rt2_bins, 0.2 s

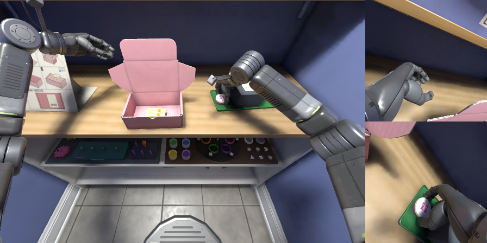R 641 -183 880, 3 -15 -99, 98 20 0, 51, tips 15 15 124, 24 81 125, 6 80 125, -10 40 60, -21 39 55. L 688 281 1056, 20 -82 -54, -97 -23 0, 29, tips 15 -25 125, 21 -69 125, 4 -69 125, -12 -70 122, -27 -71 109. Base. Head 0 40. Camera 157 1 1267, 66 0 -76, 0 -100 0

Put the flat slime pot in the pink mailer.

0 128 128 144 128 128 128 159 128 128 128 128 129 129 128 128 128 128 128 127 128 128 127 128 128 128 128 128 128 178 128 128 128 128 128 128 128 128 128 128 128 128 128 128 128 128 128 128 128 128
